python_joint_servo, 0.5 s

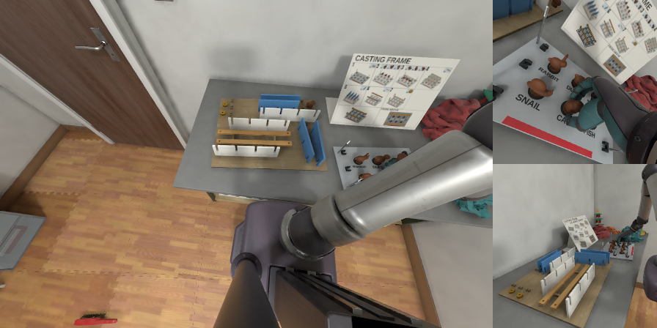R joints 55 36 -17 103 64 52 -119, 337 -378 44, 0 0 -100, 100 10 0, 37, tips 15 21 124, 24 73 125, 6 73 125, -10 40 66, -21 39 59. Torso joints 606. Base. Camera 3 161 671, 44 6 -90, 14 -99 0
arm.servo_j([0.953, 0.624, -0.293, 1.791, 1.110, 0.901, -2.074])
arm.gripper.move(0.037)
arm.move_thumb(0.015, 0.021, 0.124)
arm.move_index(0.024, 0.073, 0.125)
arm.move_middle(0.006, 0.073, 0.125)
arm.move_ring(-0.010, 0.040, 0.066)
arm.move_little(-0.021, 0.039, 0.059)
torso.move(0.606)
base.move(0.000, 0.000, 0.000)

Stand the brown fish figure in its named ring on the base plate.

arm.servo_j([0.880, 0.480, -0.328, 1.762, 0.981, 0.979, -1.878])
arm.move_little(-0.021, 0.040, 0.059)
base.move(0.000, 0.000, 0.001)
